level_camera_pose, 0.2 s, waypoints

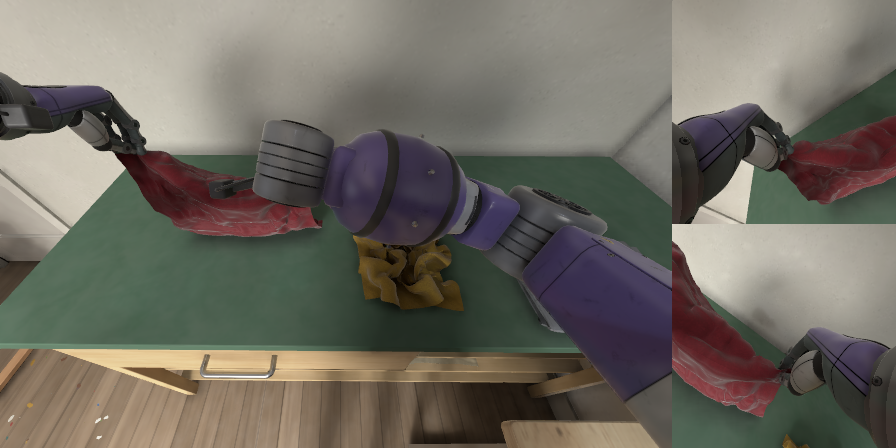R -71 302 356, -3 96 28, -9 -28 95, 0, tips 13 50 121, 22 57 125, 4 54 124, -12 50 121. L -321 224 347, 0 96 28, 0 28 -96, 0, tips 15 -53 119, 24 -53 124, 5 -58 125, -13 -53 122. Base. Head 0 49. Camera 606, 0 75 66, 100 0 0
R482576339497596528491472595000t500500500i500500500m500500500r500500500 L420556337500596528500528404000t500500500i500500500m500500500r500500500 B500500500 E500500

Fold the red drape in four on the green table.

R482578335498594533491467594000t505520489i498482492m500495497 L419558333500597525500525403000t504486492i496513495m500508496r500499500 B500500501
